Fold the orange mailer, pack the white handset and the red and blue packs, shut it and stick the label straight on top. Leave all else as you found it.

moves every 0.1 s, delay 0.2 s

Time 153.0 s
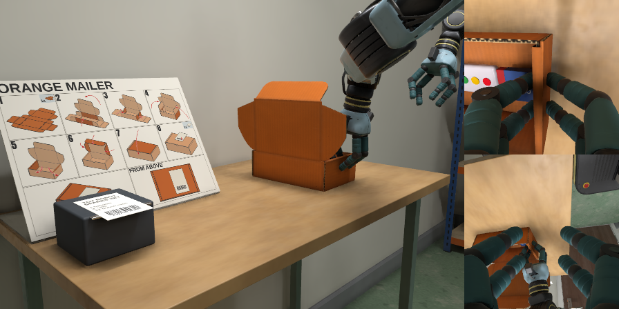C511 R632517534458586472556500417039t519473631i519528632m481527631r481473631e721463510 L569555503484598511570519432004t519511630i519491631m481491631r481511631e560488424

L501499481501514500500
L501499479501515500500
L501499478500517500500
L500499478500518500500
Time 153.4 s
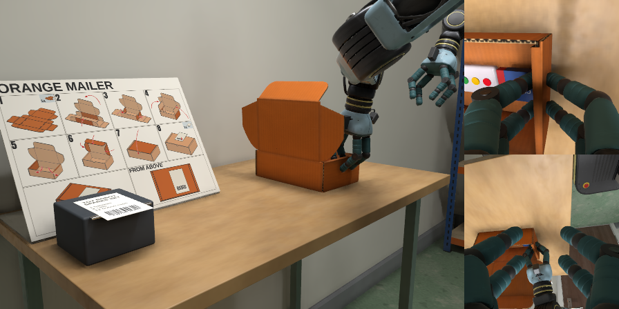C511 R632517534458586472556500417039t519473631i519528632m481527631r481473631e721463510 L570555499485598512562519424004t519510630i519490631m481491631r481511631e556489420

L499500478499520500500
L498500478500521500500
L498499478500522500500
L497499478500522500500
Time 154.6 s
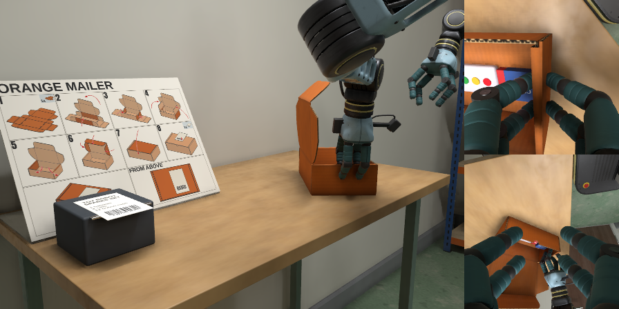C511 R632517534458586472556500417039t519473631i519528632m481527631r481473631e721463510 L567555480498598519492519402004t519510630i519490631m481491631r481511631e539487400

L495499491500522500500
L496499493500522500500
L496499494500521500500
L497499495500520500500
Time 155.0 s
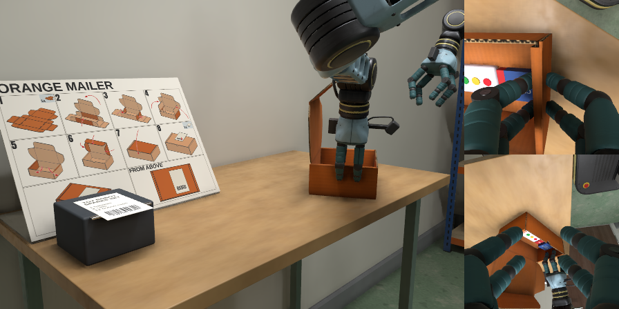C511 R632517534458586472556500417039t519473631i519528632m481527631r481473631e721463510 L566555476503598519466519408004t519510630i519490631m481491631r481511631e536485396

L498499496500518500500
L498499497500517500500t500486494i500523487m500526485r500477488
L498500498500516500500
L498499499500514500500
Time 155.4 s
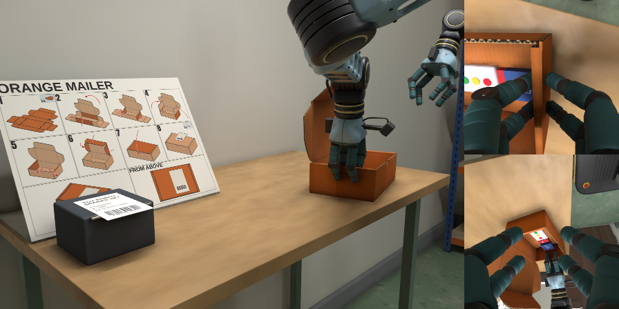C511 R632517534458586472556500417039t519473631i519528632m481527631r481473631e721463510 L565555475507598518447519417004t519510630i519490631m481491631r481511631e535483395

L499499499500512500500
L500499499500508499500
hold
hold
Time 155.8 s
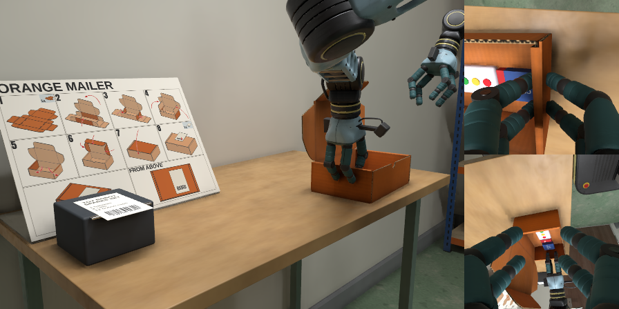C511 R632517534458587472556500417039t519473631i519528632m481527631r481473631e721463510 L564555475510598516432519429004t519510630i519490631m481491631r481511631e535482395

hold
Lt500490496i500518491m500520490r500482492
Lt500496499i500506498m500507498r500494498
Lt500501500i500499500m500499500r500501500
Lt500503500i500497500m500497500r500503500
Lt500505499i500495499m500495499r500505499
Lt500518500i500482499m500481499r500517499
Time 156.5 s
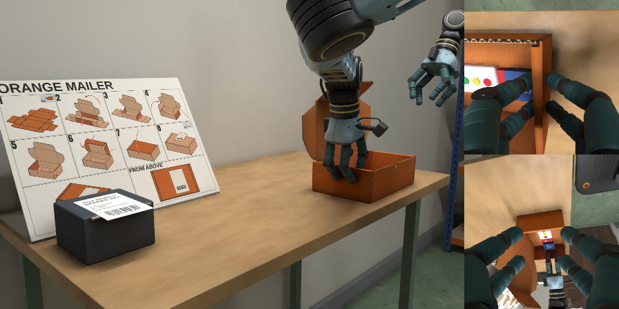C511 R632517534458587472556500417039t519473631i519528632m481527631r481473631e721463510 L564555475512598516429519432006t519512631i519489631m481490632r481512631e535482396

Lt500527501i500472500m500471499r500527500
Lt500521500i500477500m500476499r500522500
Lt500511500m500486500r500513500
Li500495500m500495500
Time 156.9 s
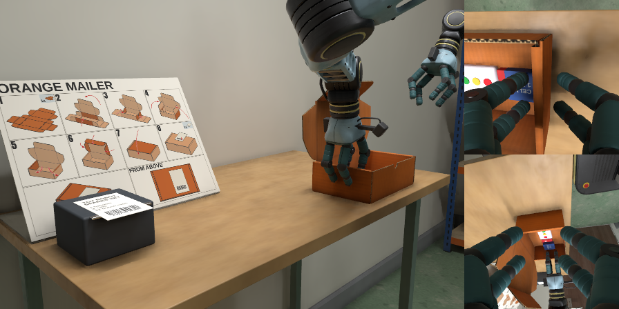C511 R632517534458586472556500417039t519473631i519528632m481527631r481473631e721463510 L564555475512598516429519432039t519529631i519474631m481474632r481527631e535482396

hold
hold
L500498499
L499488497
L498478495500499501500
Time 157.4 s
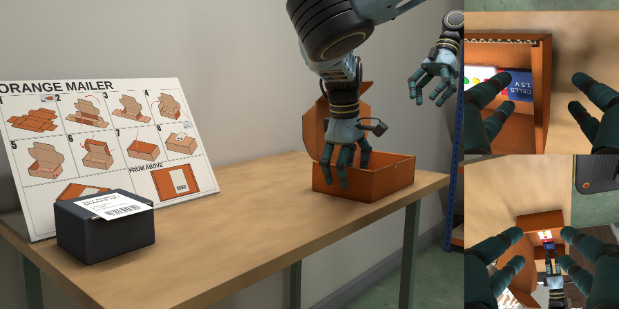C511 R632517534458587472556500417039t519473631i519528632m481527631r481473631e721463510 L564555475512598516429519432063t519540631i519460631m481460631r481539631e535482396

L501473496500493500500
L505475499499485500500e496491502
L511480504498474499500e500495509
L515485507498466499500
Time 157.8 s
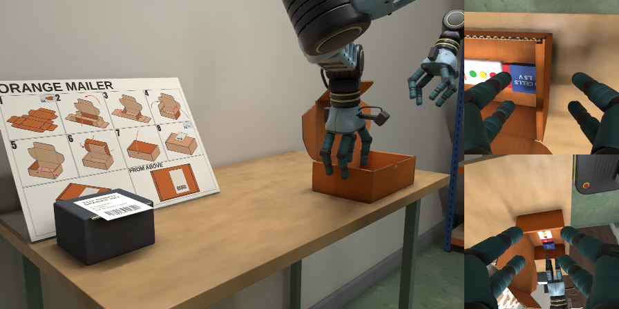C511 R632517534458586472556500417039t519473631i519528632m481527631r481473631e721463510 L564548474511598516432519429063t519540631i519460631m481460631r481539631e533480394

L516489509498462499500
L513493508497460499500
L509496507497460499500
L506499507497459499500
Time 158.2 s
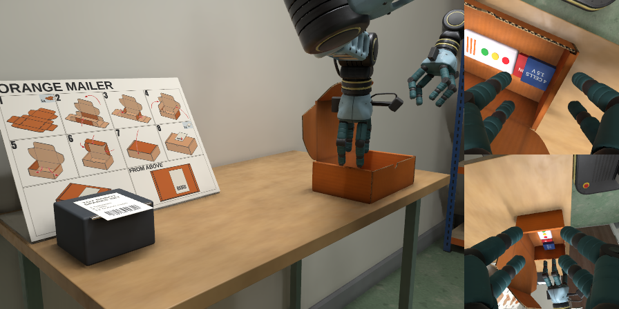C511 R632517534458586472556500417039t519473631i519528632m481527631r481473631e721463510 L569543477505599516465517408063t519540631i519460631m481460631r481539631e534479398

L505500507498459499500
L505501507498460499500
L505501507498460499500
L504501507498460499500e513506515
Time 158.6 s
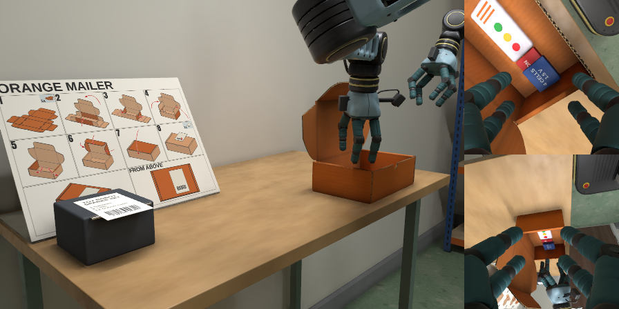C511 R632517534459587472556500417039t519473631i519528632m481527631r481473631e721463510 L571543479499599514512514402063t519540631i519460631m481460631r481539631e538483403

L504501507498459499500e513505515
L504501506498462499500
L503501504499473500500
hold
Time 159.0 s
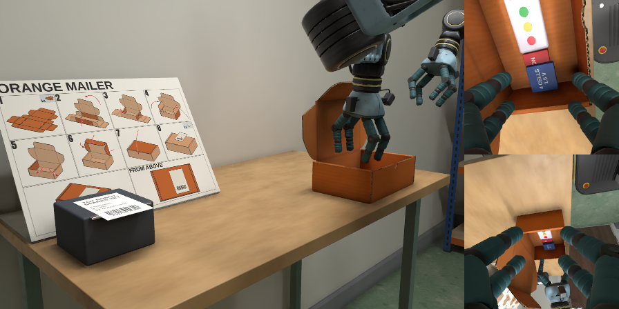C511 R632517534459587472556500417039t519473631i519528632m481527631r481473631e721463510 L572543482495599509557510418063t519540631i519460631m481460631r481539631e542485407

L500499499
L500499498500499500500
hold
L500501499
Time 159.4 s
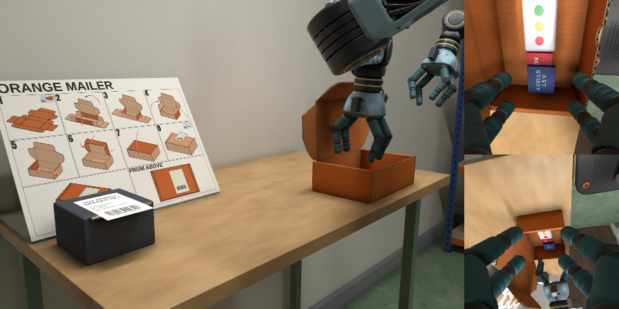C511 R632517534458587472556500417039t519473631i519528632m481527631r481473631e721463510 L572543483493600507570510430063t519540631i519460631m481460631r481539631e545486410

L499510500
L498521502500501500500
L496529502
L496531502501501500500
L496528502501501500500
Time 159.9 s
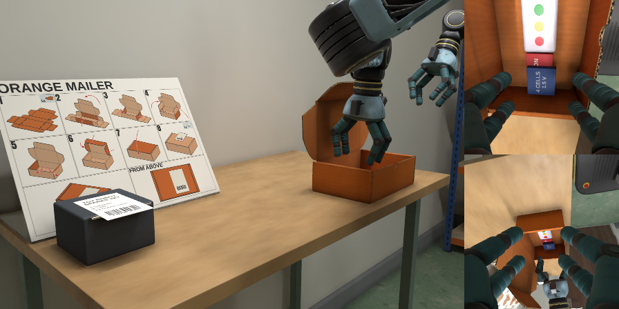C511 R632517534458587472556500417039t519473631i519528632m481527631r481473631e721463510 L572546483493600506570509430063t519540631i519460631m481460631r481539631e545487410

L497525501
L498520501
L499516500
L499514500
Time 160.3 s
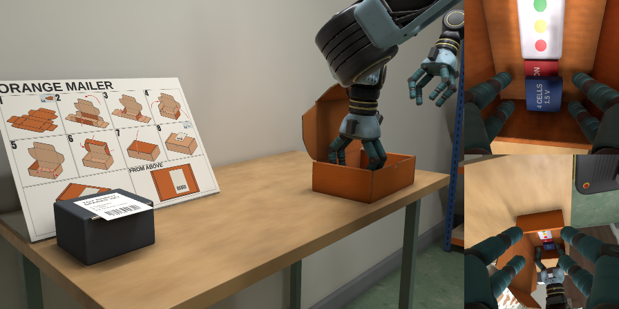C511 R632517534458587472556500417039t519473631i519528632m481527631r481473631e721463510 L571557485493600506570509429063t519540631i519460631m481460631r481539631e548490410

L499513500
hold
L499504499
hold
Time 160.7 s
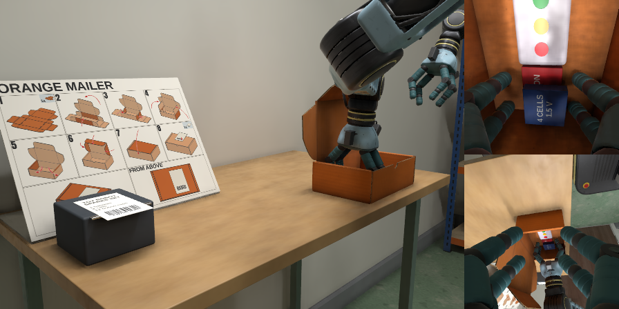C511 R632517534458587472556500417039t519473631i519528632m481527631r481473631e721463510 L570562485493600507570509429063t519540631i519460631m481460631r481539631e550492410

hold
hold
Lt500495500i500505500m500505500r500495500
hold
Lt500495500i500505500m500505500
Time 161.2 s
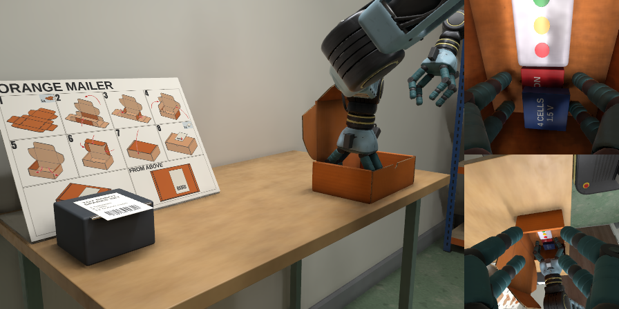C511 R632517534458587472556500417039t519473631i519528632m481527631r481473631e721463510 L570563485493600507570510429063t519540631i519460631m481460631r481540631e550492410

Lt500495500i500505500m500505500r500495500
Lt500495500i500505500m500505500r500495500
Lt500495500i500505500m500505500r500495500
Lt500495500i500505500m500505500r500495500
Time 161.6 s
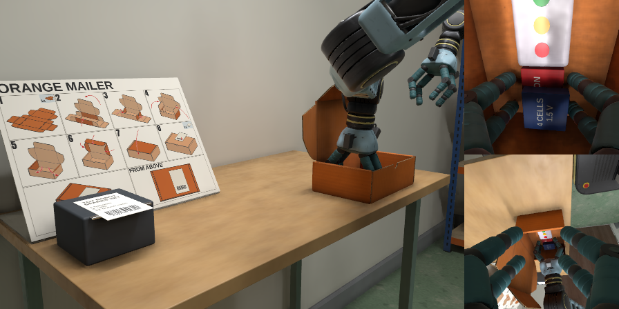C511 R632517534458587472556500417039t519473631i519528632m481527631r481473631e721463510 L570563485493600507570510429053t519535631i519465631m481465631r481536631e550492410

Lt500495500i500505500m500505500r500495500
Lt500499500i500502500m500501500r500499500
Lt500497499i500505499m500506499r500495499
Lt500493498i500511497m500511497r500489497
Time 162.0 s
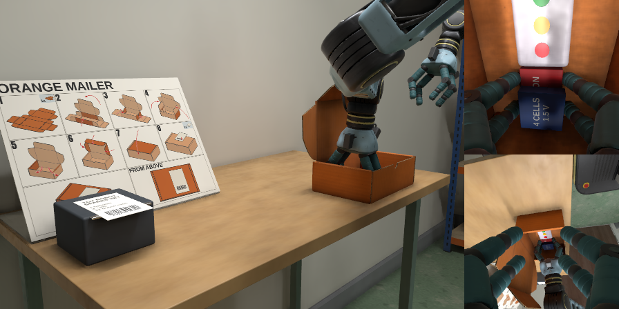C511 R632517534458587472556500417039t519473631i519528632m481527631r481473631e721463510 L570563485493600507570510429042t519528631i519470631m481470631r481531631e550492410

Lt500491497i500515496m500515496r500485496
Lr500486497
Lt500492498m500512497r500489498
hold
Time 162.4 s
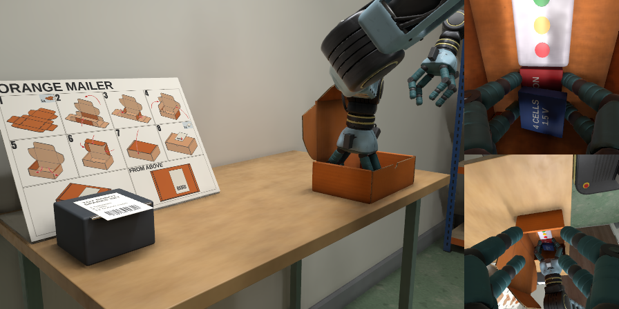C511 R632517534458587472556500417039t519473631i519528632m481527631r481473631e721463510 L570563485493600507570510429039t519527630i519472631m481472631r481528630e550492410

hold
L502500500
L503500502
L504500503
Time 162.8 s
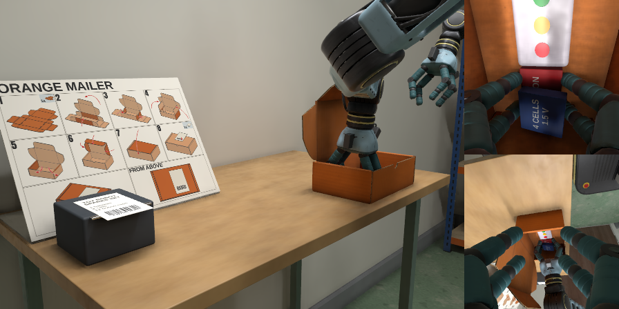C511 R632517534458587472556500417039t519473631i519528632m481527631r481473631e721463510 L570563485493600507570510429039t519527630i519472631m481472631r481528631e550492410

L505500503
L504500503
L504499503
hold
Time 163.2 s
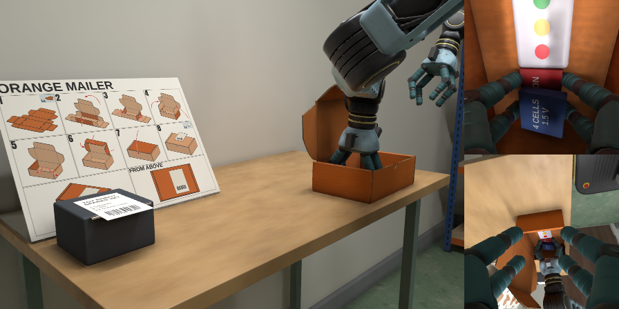C511 R632517534458587472556500417039t519473631i519528632m481527631r481473631e721463510 L571563487493600507570510429039t519527630i519472631m481472631r481528631e551492411

hold
L501501499i500509498m500510498
Lt500493499i500509499m500510498r500489498
hold
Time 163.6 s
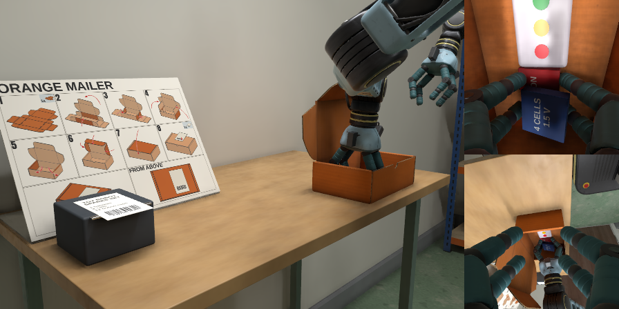C511 R632517534458587472556500417039t519473631i519528632m481527631r481473631e721463510 L572563487493599507570510429032t519525630i519476630m481476630r481526630e552492412

Lt500495499i500507499m500507499r500492498
Lt500499499i500503499m500502499r500498499
Lt500502500i500499499m500499500r500502500
Lt500504500i500497500m500497500r500504500
Lt500505500i500495500m500495500r500505500
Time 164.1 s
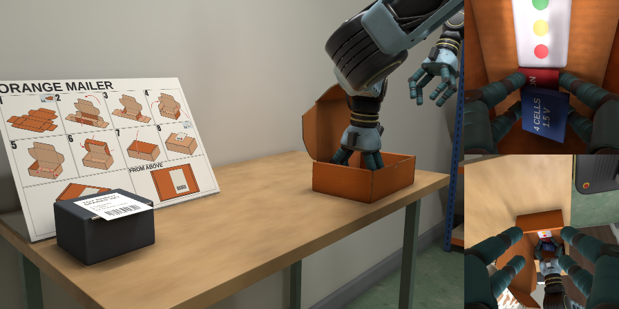C511 R632517534458587472556500417039t519473631i519528632m481527631r481473631e721463510 L573562487493599507570510429033t519525630i519475630m481475630r481526630e552492412

Lt500512501i500486501m500486501r500512501
Li500484501m500484501r500510501
Li500485501m500485501r500507501
Li500494501m500495501r500502500
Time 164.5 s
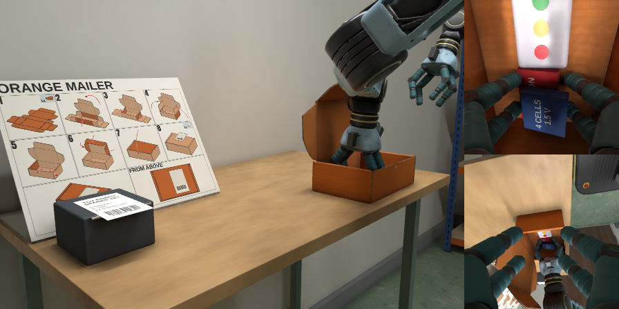C511 R632517534458586472556500417039t519473631i519528632m481527631r481473631e721463510 L573563487493600507570510429050t519534631i519468630m481468630r481535631e552492412

Li500500501m500501500
Li500503500m500503500
Li500503500
hold
